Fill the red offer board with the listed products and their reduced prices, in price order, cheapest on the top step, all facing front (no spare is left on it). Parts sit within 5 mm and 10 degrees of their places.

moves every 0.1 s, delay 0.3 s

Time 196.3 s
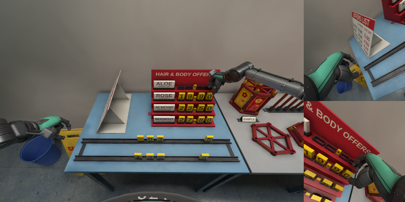C546 R587618385500600501505499600031t515523624i522578626m504559622r490540566l478539559e608550280 L406621319500600501498501400005t515461624i521418625m506463572r490460566l478461560e371531228 E500546

Rm500492495
Rm500493494
Rm501493494
Rm501493494
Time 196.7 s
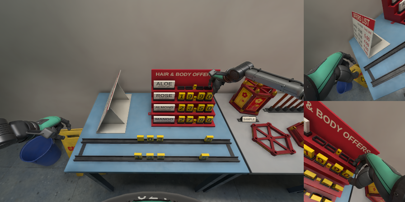C546 R587618385500600501505499600027t515523624i521582625m505547616r490540566l478539559e608550280 L406621319500600501498501400005t515461624i521418625m506463572r490460566l478461560e371531228 E500546

R500499499m500495495
R497494497501500500500m500495495
R491491493m500495495
R477498484503500500500m500496495
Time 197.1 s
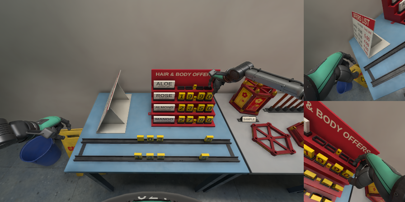C546 R587618385500600501505499600023t515523624i521582625m505539608r490540566l478539559e608550280 L406621319500600501498501400005t515461624i521418625m506463572r490460566l478461560e371531227 E500546

R464509476505500500500m500496495
R457516470506500499500m500496494
R456516470506501500500m500496494
R456516470506501500500m500497495
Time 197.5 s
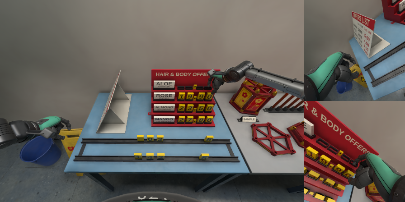C546 R583617382500600503505497600020t515522624i521582625m505534603r490540566l478539559e610550278 L406621319500600501498501400005t515461624i521418625m506463572r490460566l478461560e371531227 E500546

R456516471506501500500m500498496e498512497
R456516471506501500500m500499497e495514500
R456516471506501500500e492517502
R457517470506500500500m500500498e489520503
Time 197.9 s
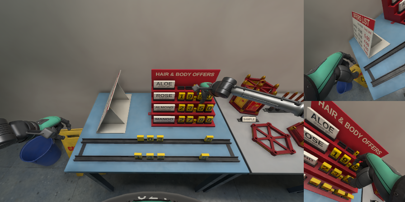C546 R565623370501599512505488599018t515522624i521582625m505529596r490540566l478539559e612554274 L406621319500600501498501400005t515461624i521418625m506463572r490460566l478461560e371531228 E500546

R456516470506500500500m500500498
R457516471506501500500
R457516471506501500500m500500498
R457517470506501499500e476526506
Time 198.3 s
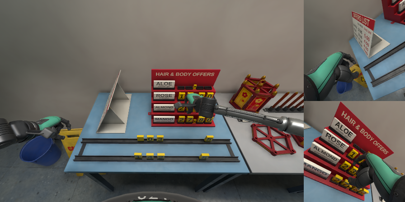C546 R547630358502598521506479598018t515522624i521582625m505528593r490540566l478539559e609561274 L406621319500600501498501400005t515461624i521418625m506463572r490460566l478461560e371531227 E500546

R456517470506501499500m500501498e472526507
R456517471506501500500m500501498e469527505
R457517471506501500500e467528502
R457517471506500499500m500500498e464527501
